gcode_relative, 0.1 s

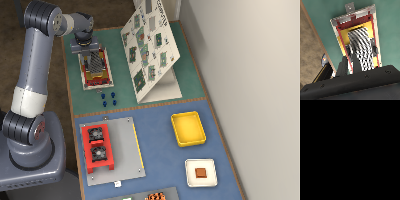R 306 397 878, 0 0 -100, 100 1 0, 15. Base. Camera 236 -845 2269, 17 57 -80, 98 -21 6

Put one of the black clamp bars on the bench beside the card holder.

G91 G1 X0.0 Y0.0 Z0.0 A0.0 B0.0 C0.0 S0.0
